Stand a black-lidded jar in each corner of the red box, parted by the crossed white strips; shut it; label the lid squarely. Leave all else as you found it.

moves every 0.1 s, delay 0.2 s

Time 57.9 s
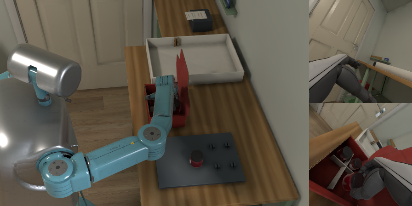C548 R524796516527596492505507600045t515515624i521576625m504575626e501744425 L397827568597521513503541409096t515512623i521394624m504394625e324776505

R500515500
R500508500
hold
hold
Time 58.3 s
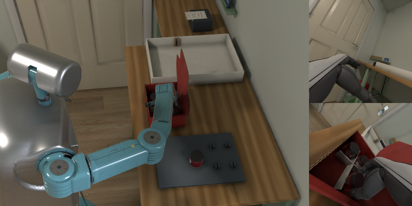C548 R524803516527596492505507600045t515515624i521576625m504575626e501748425 L397827568597521513503541409096t515512623i521394624m504394625e324776505

R500501500t500512498i500493499m500495499
Rt500504500i500498500m500498500
Rt500499500i500501500m500501500
Rt500499500
Rt500499500i500502500m500502500
Rt500498500i500503500m500503500
Rt500497500i500504500m500504500
Ri500502500
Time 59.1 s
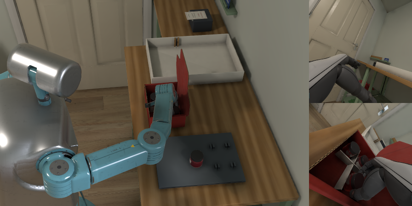C548 R524804516527596492505507600052t515512624i521580625m504578626e501748425 L397827568597521513503541409096t515512623i521394624m504394625e324776505

R500499500t500500499i500501500m500503500
R500496500t500501500
R500490500
R500478500
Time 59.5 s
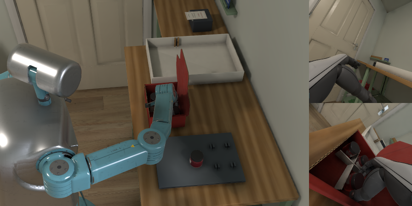C548 R524803516527596492505507600055t515511624i521581625m504581626e501748425 L397827568597521513503541409096t515512623i521394624m504394625e324776505

R500467499t500501500
R499462493e506476492
R497462486500501500500
R496470474500502500500
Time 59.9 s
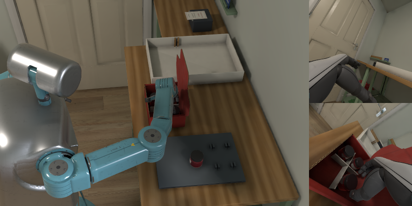C548 R524792515527596492505507600055t515512624i521581625m504582626e502741424 L397827568597521512503541409096t515512623i521394624m504394625e324776505

R495481463500503501500
R496492452500504501500m501500499
R497499446500504500500
R501504444499504500500e509498446
